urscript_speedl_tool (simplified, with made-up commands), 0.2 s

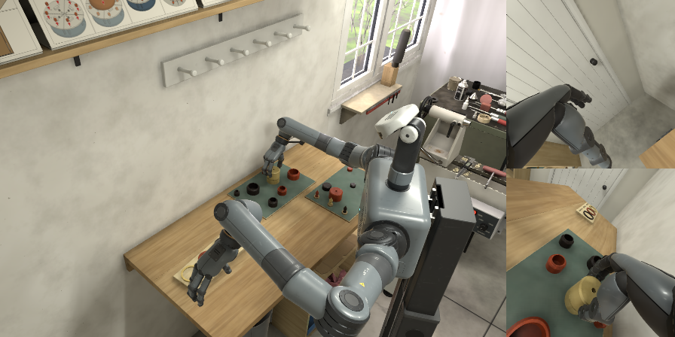R 118 1221 1614, 0 100 1, -71 0 -70, 51, tips 15 13 123, 27 80 124, 6 81 124, -14 43 57. L -97 939 746, 0 100 1, 74 -1 67, 96, tips 17 13 122, 29 -106 123, 6 -107 125, -18 -107 121. Camera 2169, 1 60 80, 100 -2 0

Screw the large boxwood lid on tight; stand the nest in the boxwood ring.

right: speedl(in_tool([0.004, 0.004, 0.002, 0.01, -0.03, 2.18]), a=5)
right: rq_move(159)
right: set_thumb([0.000, 0.000, 0.000])
right: set_index([0.000, 0.000, 0.000])
right: set_middle([0.000, 0.000, 0.000])
right: set_ring([0.000, 0.000, 0.000])
left: speedl(in_tool([-0.001, -0.001, 0.000, 0.00, 0.00, 0.00]), a=5)
left: rq_move(0)
left: set_thumb([0.000, 0.000, 0.000])
left: set_index([0.000, 0.000, 0.000])
left: set_middle([0.000, 0.000, 0.000])
left: set_ring([0.000, 0.000, 0.000])
